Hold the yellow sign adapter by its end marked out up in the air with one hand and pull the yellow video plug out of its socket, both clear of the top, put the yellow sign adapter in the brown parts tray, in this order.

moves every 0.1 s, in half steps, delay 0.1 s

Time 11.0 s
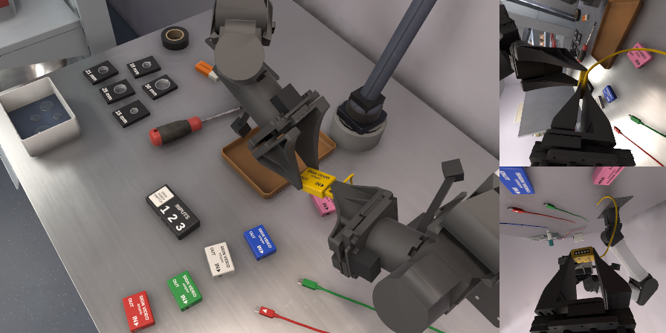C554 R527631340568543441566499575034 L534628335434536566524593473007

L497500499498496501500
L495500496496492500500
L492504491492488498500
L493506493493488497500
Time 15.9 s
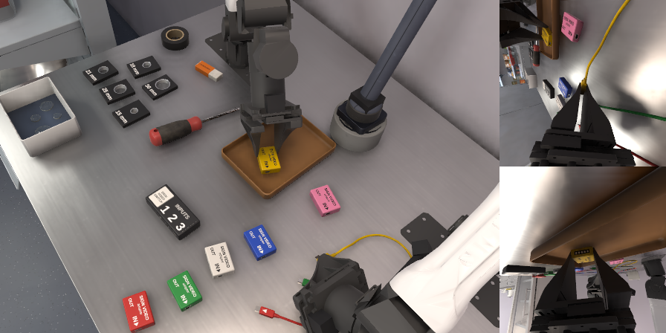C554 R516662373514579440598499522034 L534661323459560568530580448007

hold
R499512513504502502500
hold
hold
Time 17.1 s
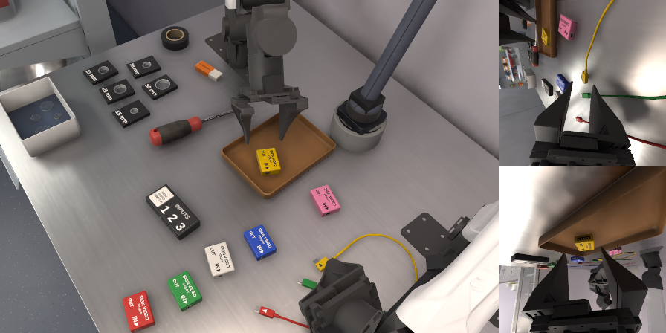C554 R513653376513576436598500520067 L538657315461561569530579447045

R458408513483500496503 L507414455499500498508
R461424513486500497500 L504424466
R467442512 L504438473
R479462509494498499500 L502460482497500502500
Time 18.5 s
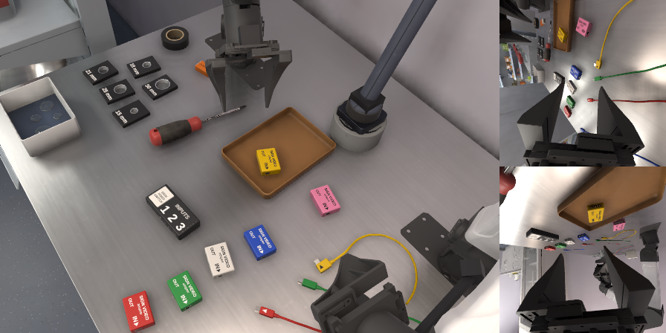C554 R505637378515569429598500521070 L539641308461561569531579448060

done
